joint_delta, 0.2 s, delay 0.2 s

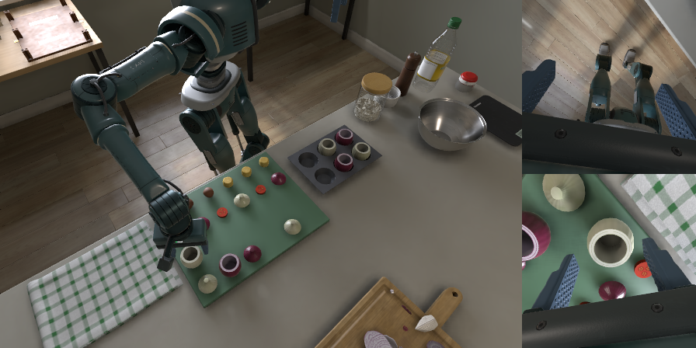R joints 51 104 -72 80 -77 73 -143, 264 -670 991, 0 1 -100, -88 -47 -1, 70. L joints 126 43 -96 109 120 -99 66, 380 163 1230, 0 0 -100, 0 -100 0, 110. Torso joints 469. Base. Camera 556 -894 1748, -23 54 -81, 92 39 0

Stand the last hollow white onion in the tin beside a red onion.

R486482470487508456494500 B500500500
